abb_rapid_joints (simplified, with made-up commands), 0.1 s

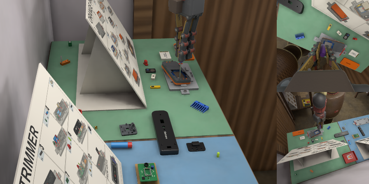R joints 44 9 37 100 0 33 -61, 378 -341 917, -1 1 -100, 28 -96 -1, 14. Torso joints 246. Base. Camera 839 571 1418, -29 -80 -53, -94 33 2
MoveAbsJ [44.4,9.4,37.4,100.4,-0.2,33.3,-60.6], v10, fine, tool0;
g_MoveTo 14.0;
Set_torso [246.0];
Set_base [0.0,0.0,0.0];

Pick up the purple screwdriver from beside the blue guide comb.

MoveAbsJ [44.7,8.7,37.4,101.0,-0.1,33.2,-61.0], v30, fine, tool0;
g_MoveTo 4.9;
Set_base [0.1,0.0,0.0];
